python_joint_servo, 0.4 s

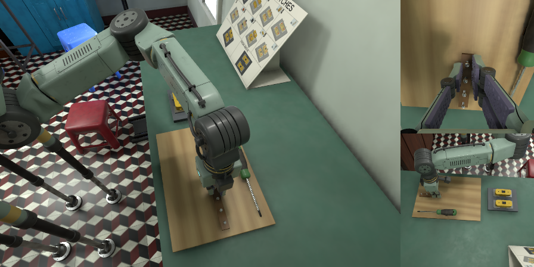R joints -32 104 88 101 -104 -89 9, 702 -168 43, 0 0 -100, 98 21 0, 14. Torso joints 547. Camera 650 -358 552, 5 58 -81, 99 -11 -2
arm.servo_j([-0.562, 1.824, 1.540, 1.763, -1.820, -1.553, 0.155])
arm.gripper.move(0.014)
torso.move(0.547)

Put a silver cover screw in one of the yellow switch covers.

arm.servo_j([-0.561, 1.823, 1.541, 1.763, -1.820, -1.552, 0.147])
arm.gripper.move(0.000)
